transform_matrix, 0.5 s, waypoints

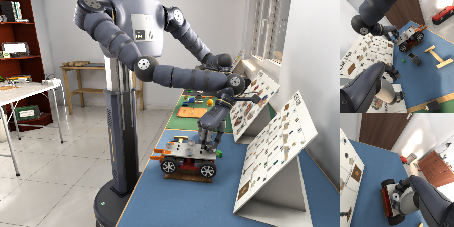R 598 -101 854, 1 0 -100, -12 -99 0, 16, tips 14 33 123, 24 65 125, 5 63 124, -10 43 56, -22 42 51. L 448 169 895, 0 0 -100, -67 74 0, 37, tips 14 -20 125, 23 -73 125, 7 -73 125, -10 -40 66, -21 -39 59. Base. Camera 996 -687 1216, -68 66 -33, 70 72 0
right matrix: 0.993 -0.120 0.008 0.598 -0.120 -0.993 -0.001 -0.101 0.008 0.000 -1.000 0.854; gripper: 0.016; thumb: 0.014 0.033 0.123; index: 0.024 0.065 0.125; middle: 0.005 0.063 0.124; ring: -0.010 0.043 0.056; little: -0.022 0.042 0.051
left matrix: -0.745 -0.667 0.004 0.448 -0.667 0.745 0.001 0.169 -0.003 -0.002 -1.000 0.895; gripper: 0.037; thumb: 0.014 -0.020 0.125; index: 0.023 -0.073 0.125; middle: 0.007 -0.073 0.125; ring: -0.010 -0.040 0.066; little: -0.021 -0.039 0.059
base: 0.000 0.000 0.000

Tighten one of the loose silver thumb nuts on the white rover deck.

right matrix: 0.984 -0.177 -0.002 0.598 -0.177 -0.984 -0.003 -0.101 -0.001 0.004 -1.000 0.855; gripper: 0.001; thumb: 0.021 0.050 0.117; index: 0.022 0.051 0.121; middle: 0.006 0.057 0.122; little: -0.021 0.042 0.051
left matrix: -0.745 -0.667 0.002 0.449 -0.667 0.745 0.001 0.169 -0.002 -0.001 -1.000 0.895; thumb: 0.015 -0.020 0.125; little: -0.021 -0.039 0.060
